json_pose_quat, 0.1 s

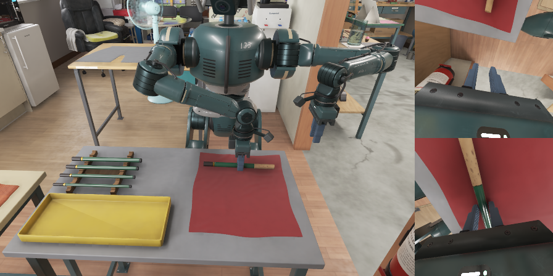R 337 61 14, -1 0 -100, 100 1 -1, 23. L 321 298 135, -1 0 -100, -100 0 1, 26. Base. Camera 1064 -5 595, -84 -6 -55, -7 100 0
{"right": {"position": [0.337, 0.061, 0.014], "rotation": [0.004, -0.704, -0.711, 0.003], "gripper": 0.023}, "left": {"position": [0.321, 0.298, 0.135], "rotation": [0.002, 0.708, -0.706, -0.005], "gripper": 0.026}, "base": [0.000, 0.000, 0.000]}

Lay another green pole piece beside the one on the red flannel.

{"right": {"rotation": [0.004, -0.703, -0.711, -0.001], "gripper": 0.032}, "left": {"position": [0.321, 0.299, 0.135]}}
